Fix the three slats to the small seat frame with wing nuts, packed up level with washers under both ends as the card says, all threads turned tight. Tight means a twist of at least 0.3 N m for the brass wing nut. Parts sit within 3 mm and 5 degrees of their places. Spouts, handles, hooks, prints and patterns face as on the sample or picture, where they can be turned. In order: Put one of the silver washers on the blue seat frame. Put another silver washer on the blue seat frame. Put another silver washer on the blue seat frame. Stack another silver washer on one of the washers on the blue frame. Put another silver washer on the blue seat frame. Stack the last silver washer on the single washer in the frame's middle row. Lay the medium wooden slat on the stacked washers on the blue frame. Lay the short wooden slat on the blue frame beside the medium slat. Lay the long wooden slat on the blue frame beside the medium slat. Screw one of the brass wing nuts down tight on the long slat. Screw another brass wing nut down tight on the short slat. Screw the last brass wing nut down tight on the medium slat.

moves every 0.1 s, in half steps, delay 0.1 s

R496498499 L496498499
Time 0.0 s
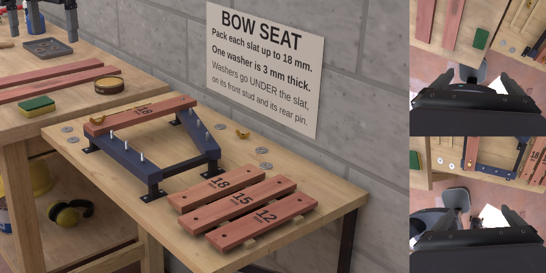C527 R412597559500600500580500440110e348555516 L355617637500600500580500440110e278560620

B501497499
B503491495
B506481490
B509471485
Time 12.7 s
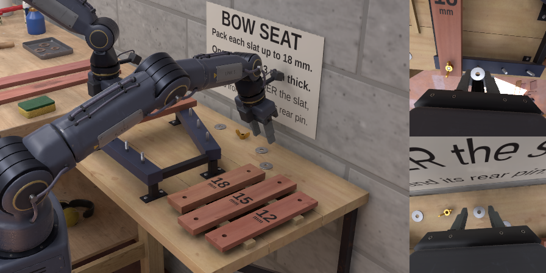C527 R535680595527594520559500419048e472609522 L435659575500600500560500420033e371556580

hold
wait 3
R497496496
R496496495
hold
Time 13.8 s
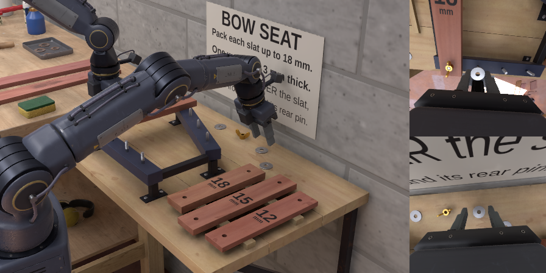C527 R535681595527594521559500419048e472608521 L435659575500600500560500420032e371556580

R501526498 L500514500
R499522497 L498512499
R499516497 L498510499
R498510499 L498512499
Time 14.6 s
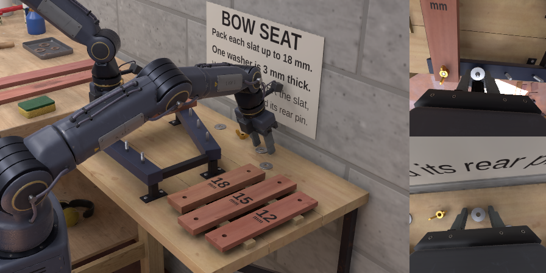C527 R535687595528594520560500420048e473612522 L435666575500600500560500420032e375557580

L498516499
L498508499
hold
hold
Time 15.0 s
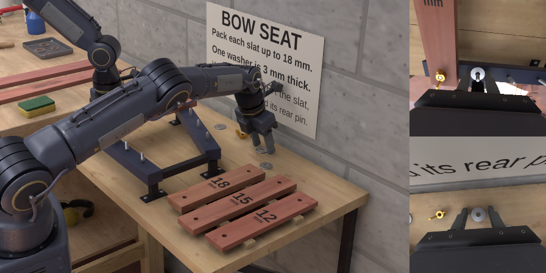C527 R535687595528594520560500420048e473612522 L436670575500600500560500420032e378558580

hold
R498500499500500500483 L498500499500500500512
hold
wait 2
R500498496 L499500497
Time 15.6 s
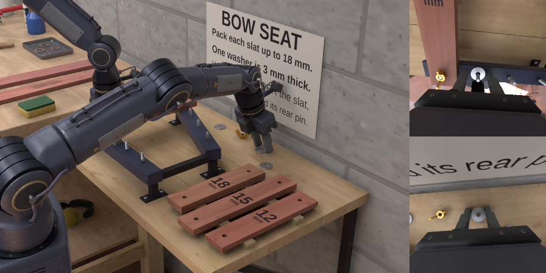C527 R535687595527594520560500420032e473612523 L435670575500600500560500420044e378558580

R500498496500500500497
hold
hold
R498492499 L499492497
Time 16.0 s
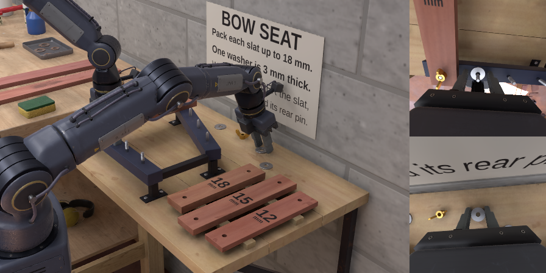C527 R535687595527594520560500420032e473612522 L435670575500600500560500420044e378558580

R498478499e502498496 L499480497
R491452500e498482492 L498456499500500500503
R483428498 L497430501
R466418500 L493416505
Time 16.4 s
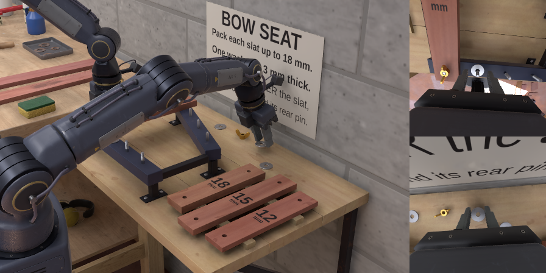C527 R534680595527594520560500420032e473610521 L436663575500600500560500420045e375557580

R446418498 L489412512
R426430498 L479430525
R411446497 L467460539
R401462498 L455484557
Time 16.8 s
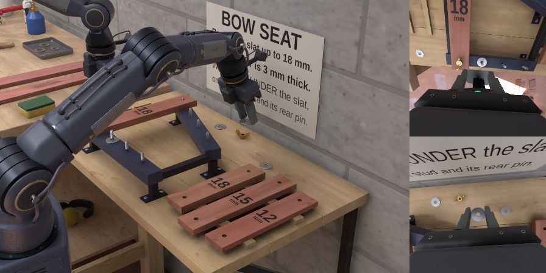C527 R522664595528594520560500420032e468594517 L432647579500600500560500420048e363555581

R396474498 L443496571
R401482498 L434500578
R415490497 L433498580
R438496496 L436498579
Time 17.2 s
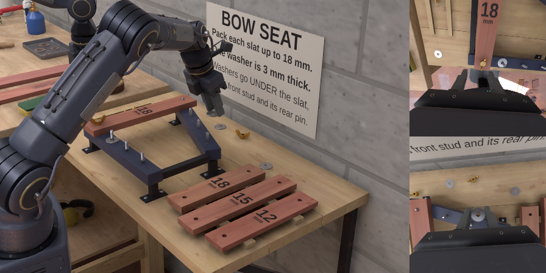C527 R500659594528594520560500420032e459580513 L420646595500600499560500420048e351555583

R461498497 L437500582
R478498499 L435500581
L435498581
L441508570
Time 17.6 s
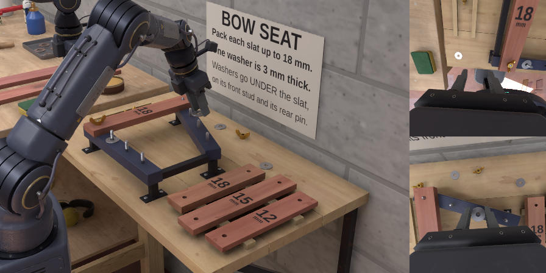C527 R492659594528594520560500420032e454576512 L406646613500600499560499420048e341555584

L451526560
L463550546
L473578533
L482594520
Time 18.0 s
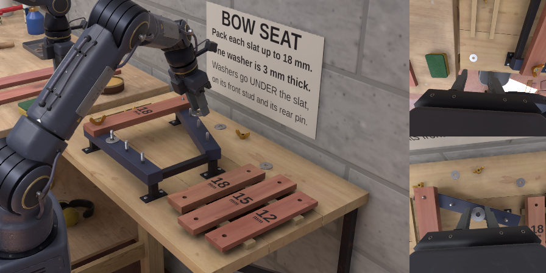C527 R492659594527594520560500420032e454576512 L396654626500600499560500420048e341556584

R499498497 L490598510
L494590503
L496574500501502498500
L498554499
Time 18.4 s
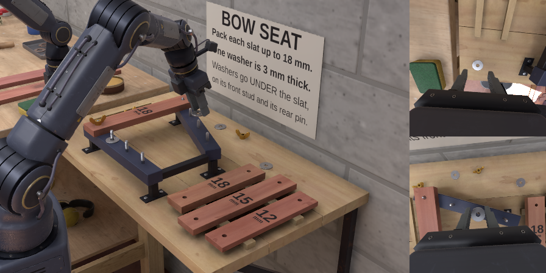C527 R492659594527594520560500420032e454576512 L394675629500600499560500420048e354558592

L499534497
L499518497
hold
hold
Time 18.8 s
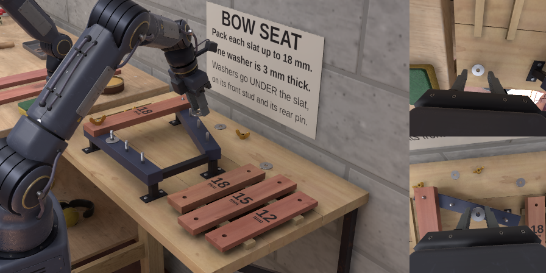C527 R492659594527594520560500420032e454576512 L394682629500600500559500419048e360560596

hold
hold
hold
R499500497 L502498496
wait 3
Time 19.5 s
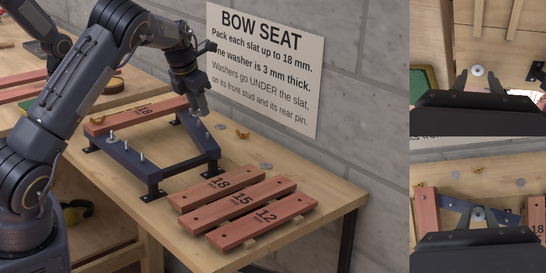C527 R492659594527594520560500420032e454576512 L394682629500600500559500419048e360560596

R499506497e509506500 L497508496
R501512498 L497520496
R502514496 L497524496
R499512497 L499520497
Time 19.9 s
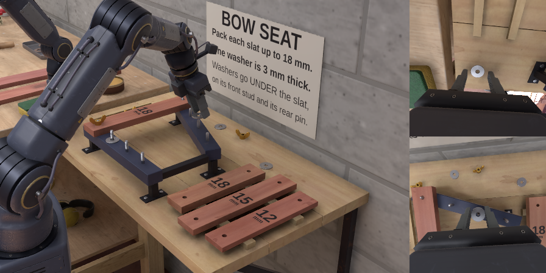C527 R493661594527594520560500420032e456577512 L394685628500600500559500419048e362561597

R499510497 L499514497
R499510497 L499508497
R499516497
R499520497 L498500499
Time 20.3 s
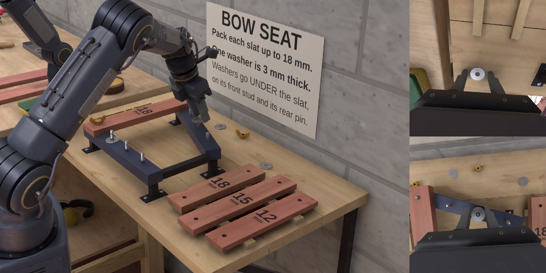C527 R493664594527594520560500420032e456578513 L394688628500600500559500419048e364562599

R499518497 L498500499500498500500
R498516499
R498514499
R499508497
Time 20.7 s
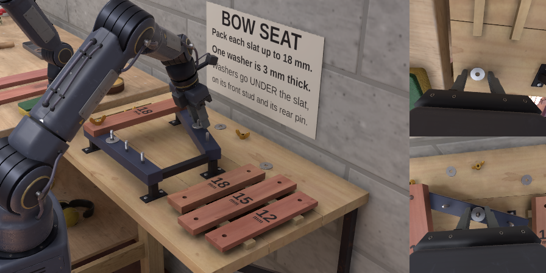C527 R493668594527594520560500420032e456579514 L394688628500600500560500420047e364562599

R499502497
hold
hold
R499498497500502500513 L499500497500500500483
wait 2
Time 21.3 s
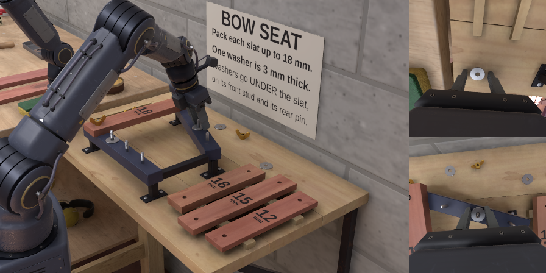C527 R493669594527594520559500419032e457579514 L394688628500600500560500420047e365562599

hold
hold
hold
R498492499 L499494497500500500496
